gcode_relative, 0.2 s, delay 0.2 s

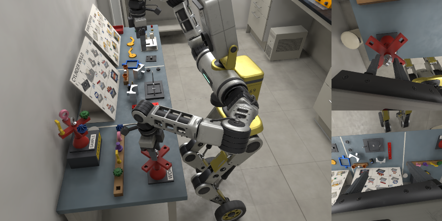R 361 -181 362, 0 0 -100, 0 100 0, 110. L 417 270 142, -12 4 -99, -47 -88 2, 38. Base. Camera 511 887 915, -17 -72 -67, -96 26 -4

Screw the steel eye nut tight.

T2 G91 G1 X0.4 Y-0.2 Z-0.2 A-0.9 B-1.9 C-6.6 S37.9
